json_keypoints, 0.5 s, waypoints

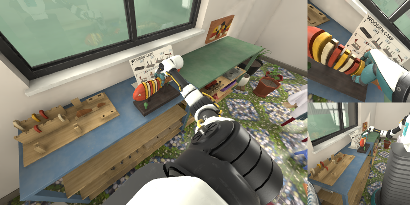R 517 -548 178, 0 4 -100, 99 -11 0, 28, tips 15 17 124, 15 75 125, 6 45 63, -10 43 56, -22 42 51. Base. Head -43 49. Camera 49 -60 740, 48 -44 -76, -68 -73 0
{"arm": {"points": [516.4, -552.9, 297.6, 492.8, -545.5, 177.8, 540.3, -550.7, 177.7], "thumb": [14.9, 17.0, 124.3], "index": [15.1, 74.7, 125.5], "middle": [6.5, 45.0, 62.6], "ring": [-9.9, 43.1, 56.3], "little": [-21.8, 42.2, 51.1]}, "base": [0.0, 0.0, 0.000], "head": [-0.750, 0.855]}

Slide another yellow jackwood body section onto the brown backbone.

{"arm": {"points": [514.3, -570.9, 289.0, 500.3, -545.7, 171.4, 532.5, -549.2, 171.3], "thumb": [16.0, 29.4, 122.7], "index": [16.3, 62.6, 123.5], "middle": [6.5, 45.0, 62.5], "ring": [-10.1, 42.5, 55.8], "little": [-21.5, 42.2, 51.1]}, "base": [-0.1, -0.2, 0.000]}
